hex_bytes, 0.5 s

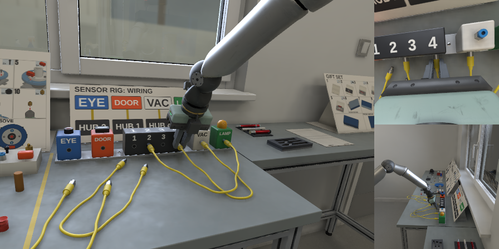R 0 251 676, -22 91 35, 92 8 37, 13. Camera 296, 2 27 96, 100 -9 0

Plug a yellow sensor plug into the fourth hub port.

7E28057E98037F77FFC2C
